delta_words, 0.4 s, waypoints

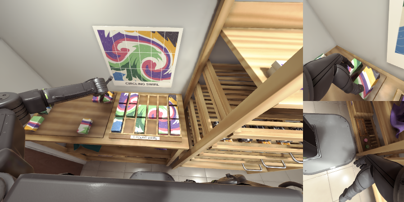R 218 976 -55, 32 80 -51, -43 60 68, 81, tips 13 -10 103, 18 89 104, 3 90 105, -11 90 102, -24 88 86. L -307 547 469, 13 95 28, 91 0 -41, 34, tips 12 -7 104, 12 -72 105, 5 -36 62, -8 -34 56, -18 -33 50. Base. Camera 1488, 0 80 60, 100 0 0

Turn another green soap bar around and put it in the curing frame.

R right 0t500500500i500500500r500500500l500500500 L left 65 down 25 away 18 tipaway 2 ccw 23 open 1t500500500i500499500m500500500r500500500l500500500 B500500500
